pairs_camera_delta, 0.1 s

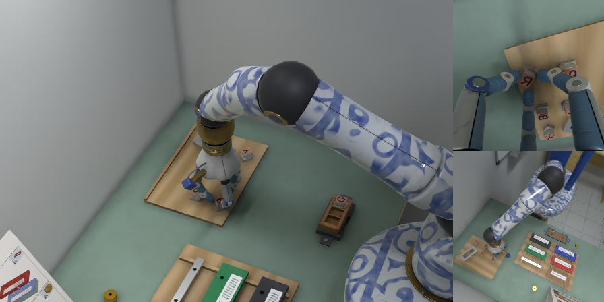R -12 99 1618, 5 72 69, -34 -64 69, 28, tips 0 -21 147, 19 11 147, -19 11 147. Base. Camera 1247, -5 -71 -71

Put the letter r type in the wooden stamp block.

position x=+0 y=+2 z=+2 rotation rx=+0.0 ry=-0.1 rz=+0.0 grip=-6 thumb thumb_x=+0 thumb_y=+4 thumb_z=+0 index index_x=-2 index_y=-1 index_z=-1 middle middle_x=+2 middle_y=-2 middle_z=-1
